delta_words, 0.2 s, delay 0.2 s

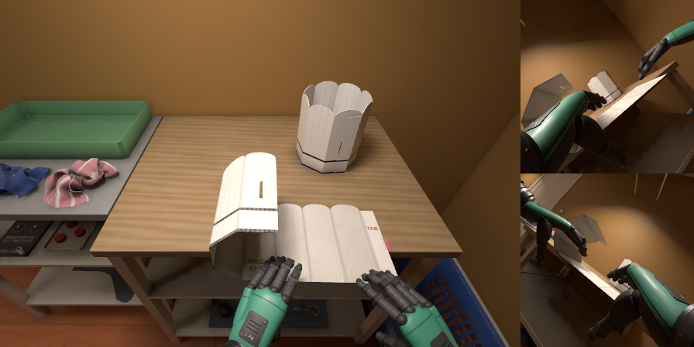R 212 514 184, -39 64 66, -33 -76 56, 96, tips 15 -12 123, 21 105 124, 4 106 126, -13 107 122, -28 105 102. L 48 507 208, 36 68 64, -33 73 -60, 96, tips 15 12 123, 21 -106 124, 4 -106 125, -13 -107 122, -28 -104 102. Base. Head 0 36. Camera 1318, 0 67 74, 100 0 0

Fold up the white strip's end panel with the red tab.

R right 81 down 46 near 8 tipaway 3 tipleft 1t500500500i500500500m500500500r500500500l500500500 L right 79 up 1 away 48 tipnear 3 cw 1 tipleft 2t499500500i500499500r500500500 B500500500
